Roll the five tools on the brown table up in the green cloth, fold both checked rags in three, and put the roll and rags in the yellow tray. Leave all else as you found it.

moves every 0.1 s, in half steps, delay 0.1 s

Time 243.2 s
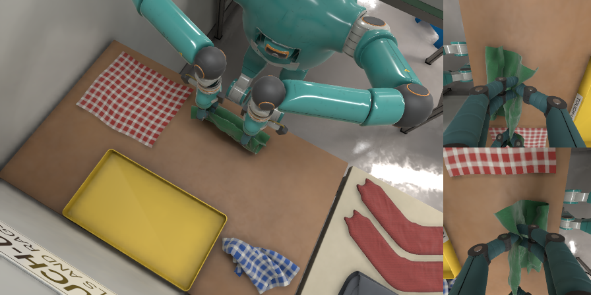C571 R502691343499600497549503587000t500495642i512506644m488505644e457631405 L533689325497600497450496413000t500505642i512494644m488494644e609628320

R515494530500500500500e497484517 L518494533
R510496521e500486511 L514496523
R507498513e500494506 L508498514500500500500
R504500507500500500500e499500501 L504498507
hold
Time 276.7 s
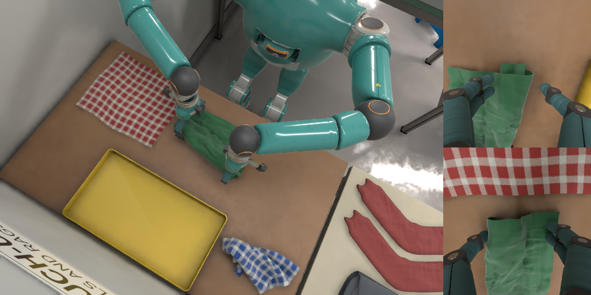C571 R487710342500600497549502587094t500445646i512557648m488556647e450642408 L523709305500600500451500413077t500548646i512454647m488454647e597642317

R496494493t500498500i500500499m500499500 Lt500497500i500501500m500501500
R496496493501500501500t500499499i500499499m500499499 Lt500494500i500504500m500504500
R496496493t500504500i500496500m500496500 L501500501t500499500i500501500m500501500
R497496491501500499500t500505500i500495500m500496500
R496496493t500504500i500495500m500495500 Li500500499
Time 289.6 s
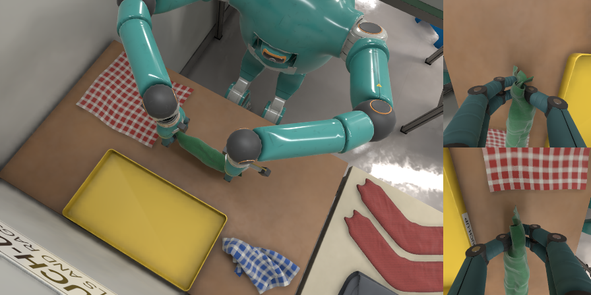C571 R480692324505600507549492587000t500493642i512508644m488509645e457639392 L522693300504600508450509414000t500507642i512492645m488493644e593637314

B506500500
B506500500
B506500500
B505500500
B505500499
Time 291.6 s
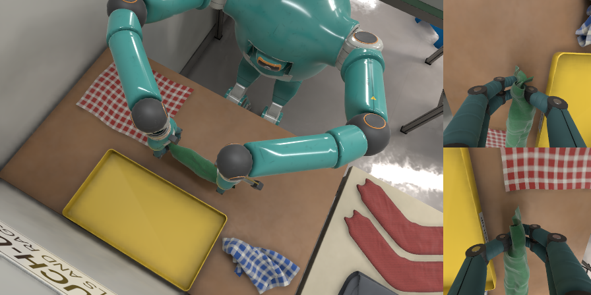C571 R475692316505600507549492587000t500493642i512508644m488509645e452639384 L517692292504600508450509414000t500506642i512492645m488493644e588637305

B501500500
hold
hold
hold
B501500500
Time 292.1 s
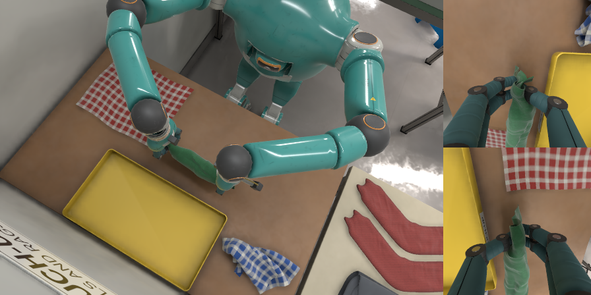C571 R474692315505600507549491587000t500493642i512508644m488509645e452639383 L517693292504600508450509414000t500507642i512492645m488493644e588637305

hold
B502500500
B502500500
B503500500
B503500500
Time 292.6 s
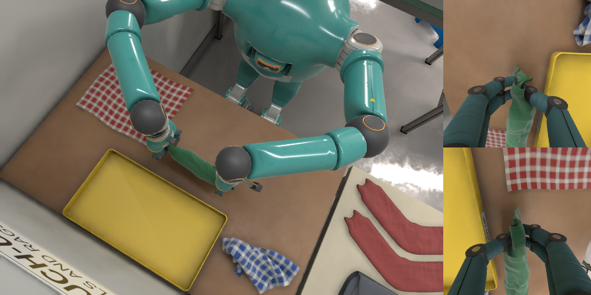C571 R474692315505600507549492587000t500493642i512508644m488509645e451639383 L517693291504600508450509414000t500506642i512492645m488493644e587637304

B503500500
B503500500
B504500500
B504500500
B504500500
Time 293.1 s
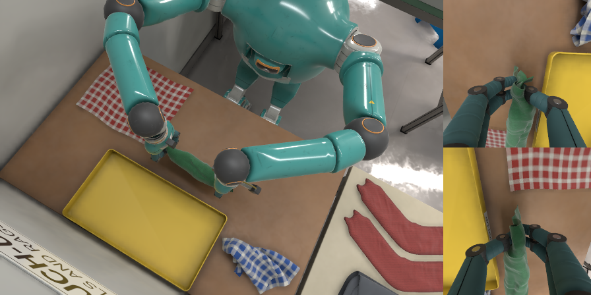C571 R473692313505600507549492587000t500493642i512508644m488509645e451639381 L516692290504600508450509414000t500506642i512492645m488493644e586637303

B504500500
B505500500
B505500500
B505500500
B505500500
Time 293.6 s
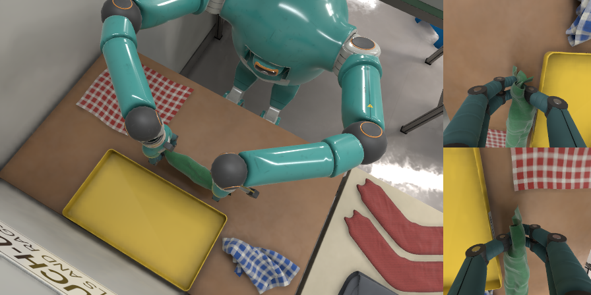C571 R472692311505600507549491587000t500493642i512508644m488509645e449639379 L515693287504600508450509414000t500506642i512492645m488493644e585637301

B506500500
B506500500
B505500500
B505500500
B505500500
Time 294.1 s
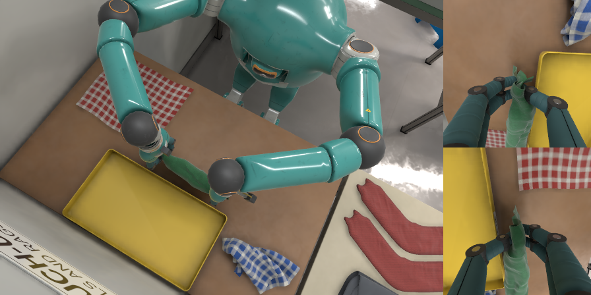C571 R470692308505600507549491587000t500493642i512508644m488509645e448639377 L513693285504600509450509414000t500506642i512492645m488493644e584637298

B505500500
B506500500
B506500499
B505500499
B504500500
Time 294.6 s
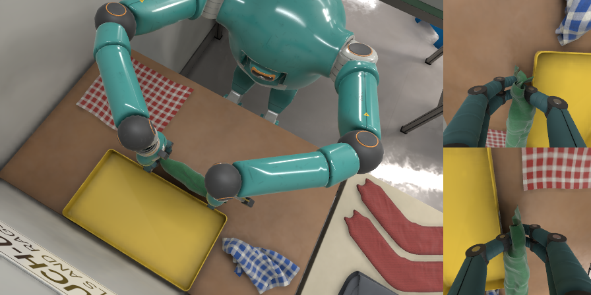C571 R469692306505600507549491587000t500493642i512508644m488509645e446639374 L511693282504600508450509414000t500506642i512492645m488493644e582637295

B504500501
B504500500
B504500500
B503500500
B503500500
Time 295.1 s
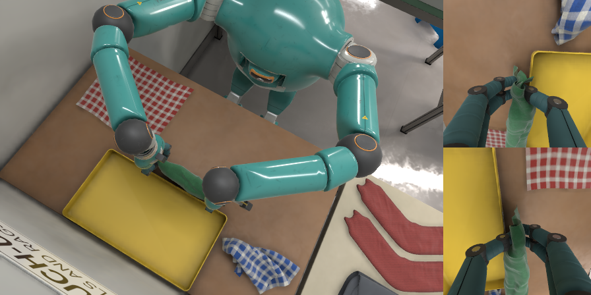C571 R468692304505600507549491587000t500493642i512508644m488509645e445639372 L511693280504600508450509414000t500506642i512492645m488493644e581637294

B503500500
hold
B502500500
hold
B501500500
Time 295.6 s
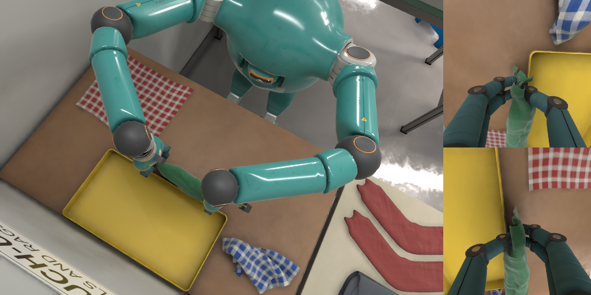C571 R467692303505600507549492587000t500493642i512508644m488509645e445639371 L510692279504600508450509414000t500506642i512492645m488493644e580637292

hold
hold
hold
hold
hold
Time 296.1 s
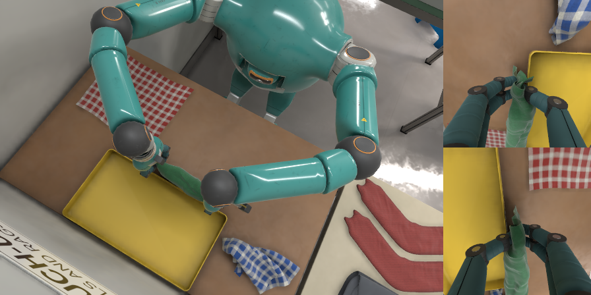C571 R467692303505600507549492587000t500493642i512508644m488509645e445639371 L510693279504600508450509414000t500506642i512492645m488493644e580637292

hold
hold
R500504500501500499500 L500504500501500499500
R500508500503500497500 L500508500
R501518501506500497500 L501518501506498497500
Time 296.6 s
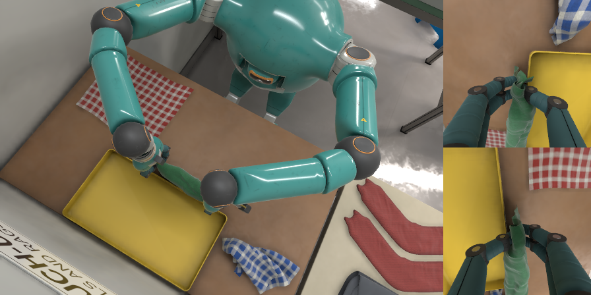C571 R467692303506600508549491587000t500493642i512508644m488509645e445639371 L510693279504600509450510414000t500506642i512492645m488493644e580637292

R504524504510500496500 L504524504509498494500
R507528510513500493500 L507528510513500493500
R510528516516500490500 L510528516514500492500
R511528520516500490500 L511528520516500490500
R512528521519500490500 L512528521519500490500
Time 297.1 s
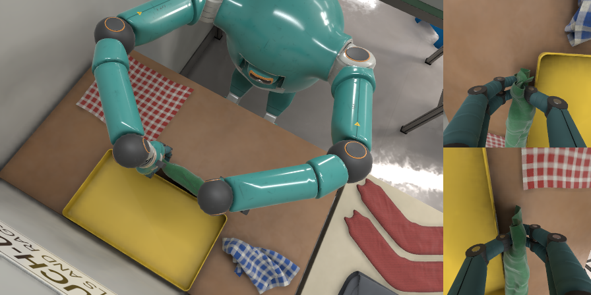C571 R469699305512598518548478585000t500493642i512508644m488510645e445644368 L512700282510598519452522415000t500506642i512492645m488493644e578641291

R512526521519500490500 L511528520519500490500
R512526521519500490500 L512528521517500489500
R512526521517500489500 L512526521517500489500m500511495
R512526521517500489500t500512494 L512526521520500489500
R512524521519500490500e506516492 L512524521519500490500
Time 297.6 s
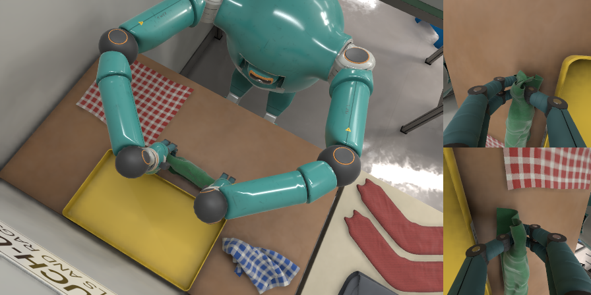C571 R473706312521592534545460580000t500493641i512508644m488510645e446650365 L515707288519592535455540420000t500506642i512492645m488493644e576648291

R512520521520500489500 L512522521517500489500
R510516519517500489500m500487494 L513518519516500490500
R507514516514500492500 L508514514514500492500
R506510511510500496500 L506510511511500494500
R504506507507500496500 L504508507507500496500
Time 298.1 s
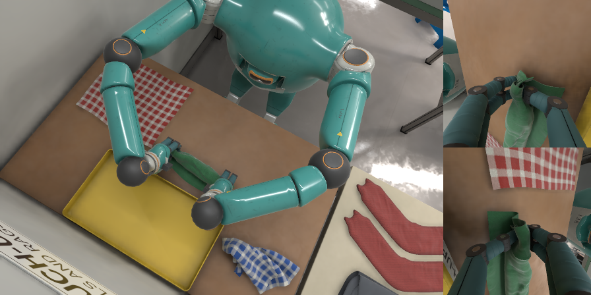C571 R476711317528583548541445572000t500494641i512508644m488510645e447655363 L518712294527583549459555428000t500506642i512492645m488493644e573654291

R503504503
hold
hold
hold
hold
R499498499496500504500t500511495 L499498499496500501500t500489495i500510495m500508496
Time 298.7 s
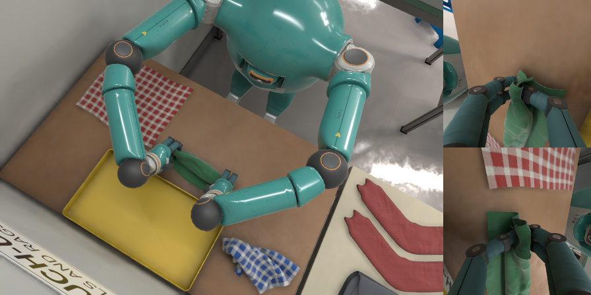C571 R476712318529582549541442571000t500494641i512508644m488510645e448657363 L519712294527582550460557429000t500506642i512492645m488493644e572655291

R499496499491498506500i500490496m500488495 L499496499491500506500t500491496i500509496m500507497
R499494499490498504500t500507498i500493498m500491497 L499496499490500507500t500495498i500506498m500504499
R497494497491500506500t500497501i500502500m500500499 L499496499491500506500t500504501i500498500m500496501
R497496497490500507500t500490504i500507502m500505501 L499496496491500506500t500510503i500493501m500492502
R499496499489500506500t500489504i500508502m500506501 L499496496491500506500t500510503i500493501m500491502
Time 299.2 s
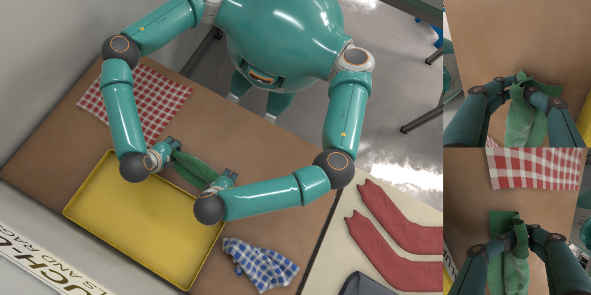C571 R475711317525587543543450575000t500492643i512509645m488510646e446655364 L518712294524586544457550425000t500508643i512491645m488491645e575653290

R500498497489500506500t500487502i500510501m500509501 L499498499489500506500t500512502i500491501m500490501
R497498497491500506500t500494501i500505501m500505501 L499498499489500506500t500506501i500495501m500495501
R499500499491500506500t500494500i500506500m500506500 L500498497490500507500t500506500i500494500m500494500
R499500499489500506500t500497500 L499500499490500507500i500496500
R500500497489500506500t500495500i500505500m500506500e493482515 L499500499490500507500t500505500i500494500m500494500
